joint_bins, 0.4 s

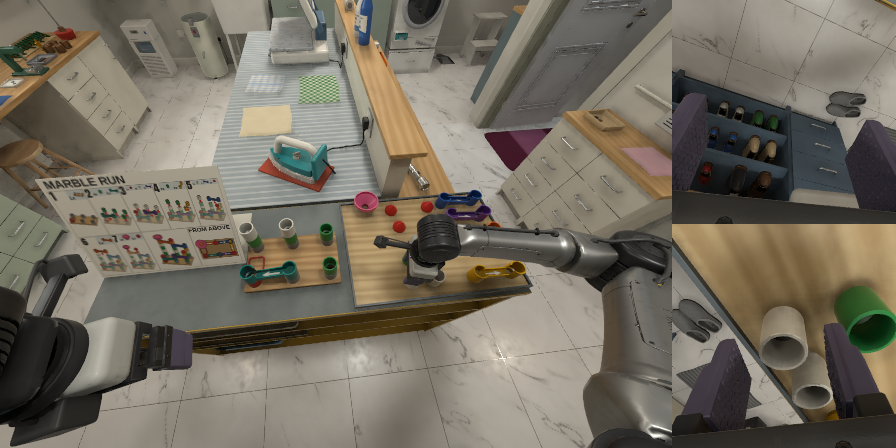R joints 59 64 -74 132 71 -89 3, 368 -276 97, 0 0 -100, 89 -46 0, 52. L joints 107 55 -79 141 116 -98 89, 299 205 339, 0 0 -100, 0 -100 0, 94. Torso joints 400. Base. Head -18 57. Camera 226 -22 656, 51 -17 -84, -31 -95 0

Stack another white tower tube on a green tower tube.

123 142 127 134 126 136 122 141 128 128 128 128 128 128 128 255 128 128 128 128 128 128
